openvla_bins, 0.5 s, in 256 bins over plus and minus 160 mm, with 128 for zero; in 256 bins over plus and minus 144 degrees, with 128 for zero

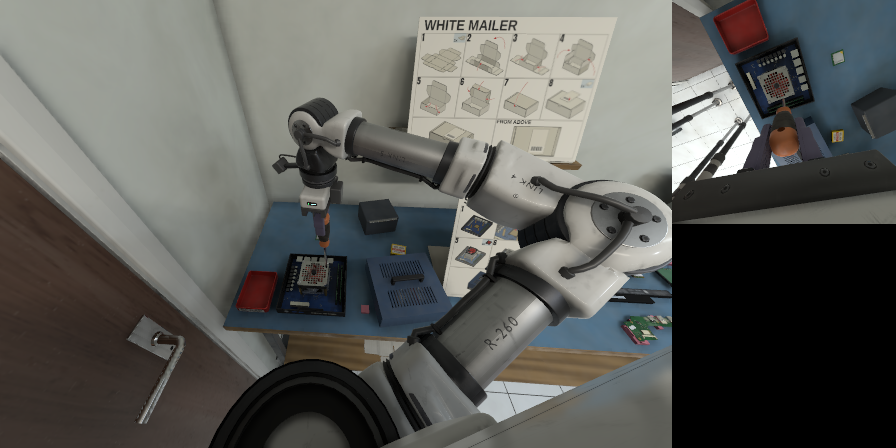R -31 0 513, 1 71 71, 18 -70 69, 31. Base. Head -16 45. Camera 621, 0 -71 -71

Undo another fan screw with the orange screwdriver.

130 116 140 128 166 166 50 128 128 128 128 128
